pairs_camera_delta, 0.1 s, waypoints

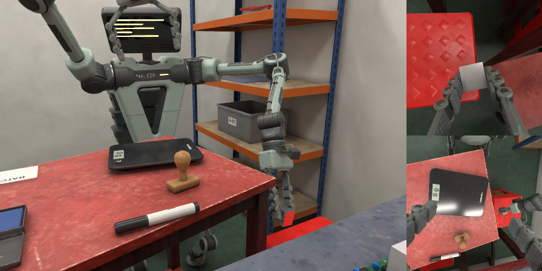R -122 -187 666, 16 87 46, 96 -25 14, 116. L 212 201 769, 9 98 -17, -83 -2 -56, 35. Camera 978, -2 -96 -28

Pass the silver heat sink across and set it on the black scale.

R: position x=+26 y=+9 z=-8 rotation rx=+11.1 ry=+13.6 rz=-2.7 | L: position x=-7 y=-57 z=-22 rotation rx=-5.9 ry=-0.2 rz=+15.6 grip=-10
